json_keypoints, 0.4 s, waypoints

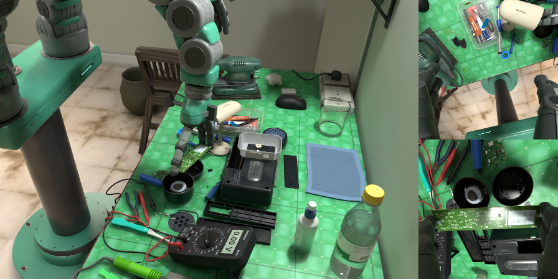R 645 -307 99, -6 -20 -98, 25 94 -21, 126, tips 0 -81 143, 12 76 146, -12 76 146. L 628 -53 282, 0 0 -100, -39 -92 0, 126, tips 0 75 145, 12 -74 147, -12 -74 147. Camera 811 -951 657, -15 78 -61, 98 19 0
{"right": {"points": [651.8, -282.4, 216.6, 626.4, -375.6, 114.6, 663.1, -237.6, 84.0], "thumb": [0.0, -80.9, 142.6], "index": [11.5, 75.8, 145.7], "middle": [-11.5, 75.8, 145.7]}, "left": {"points": [627.9, -53.4, 402.4, 599.9, -120.9, 282.4, 656.2, 14.0, 282.3], "thumb": [0.0, 75.2, 145.4], "index": [11.5, -74.1, 146.5], "middle": [-11.5, -74.1, 146.5]}}

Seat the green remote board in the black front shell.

{"right": {"points": [722.6, -367.7, 231.8, 656.5, -420.6, 120.1, 773.2, -335.9, 105.0], "thumb": [0.0, -70.1, 147.1], "index": [11.5, 67.8, 148.5], "middle": [-11.5, 67.8, 148.5]}, "left": {"points": [627.9, -53.4, 402.4, 599.9, -121.0, 282.5, 656.1, 13.9, 282.3]}}
